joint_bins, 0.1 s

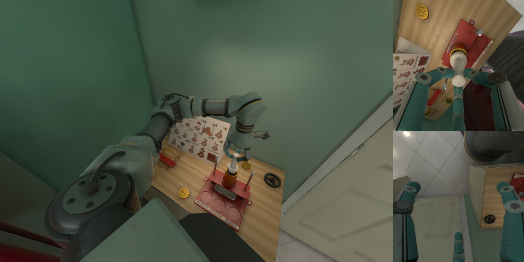R joints 80 59 -66 123 -136 135 126, 399 -289 338, 0 0 -100, 37 93 0, 142, tips 0 -82 147, 71 41 147, -71 41 147. L joints 82 41 -75 111 -138 127 -84, 465 188 305, 0 0 -100, -31 -95 0, 20, tips 0 19 145, 15 -8 145, -15 -9 145. Torso joints 457. Base. Head 44 39. Camera 88 58 743, 56 53 -64, 69 -72 0

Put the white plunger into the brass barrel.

128 128 128 128 128 128 128 255 128 128 128 128 128 128 128 128 128 128 127 127 125 129 128 126 9 128 128 128 128 128 128 128 128 128 128 128 128 128 128 128
